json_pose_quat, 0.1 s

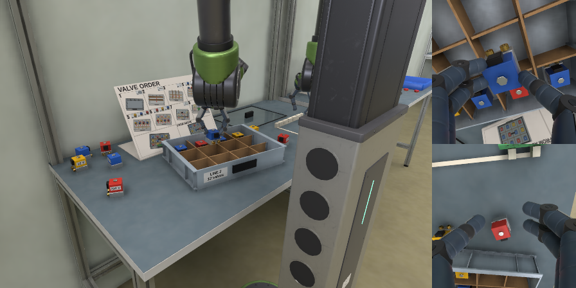R 288 -510 151, 0 0 -100, -100 0 0, 44, tips 0 -31 146, 12 30 147, -12 30 147. L 390 -77 135, 0 0 -100, 62 78 0, 34, tips 0 25 145, 12 -28 146, -12 -25 147. Base. Camera -319 583 512, 66 -63 -41, -69 -73 1
{"right": {"position": [0.288, -0.510, 0.151], "rotation": [0.001, 0.707, -0.707, -0.001], "gripper": 0.044, "thumb": [0.000, -0.031, 0.146], "index": [0.012, 0.030, 0.147], "middle": [-0.012, 0.030, 0.147]}, "left": {"position": [0.390, -0.077, 0.135], "rotation": [0.000, -0.330, -0.944, -0.001], "gripper": 0.034, "thumb": [0.000, 0.025, 0.145], "index": [0.012, -0.028, 0.146], "middle": [-0.012, -0.025, 0.147]}, "base": [0.000, 0.000, 0.000]}

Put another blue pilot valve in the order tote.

{"right": {"position": [0.288, -0.511, 0.151], "gripper": 0.043, "thumb": [0.000, -0.030, 0.146], "middle": [-0.012, 0.029, 0.147]}, "left": {"position": [0.389, -0.075, 0.128], "rotation": [-0.004, -0.336, -0.942, 0.015], "gripper": 0.019, "thumb": [0.000, 0.009, 0.140], "index": [0.012, -0.016, 0.143], "middle": [-0.012, -0.010, 0.142]}}
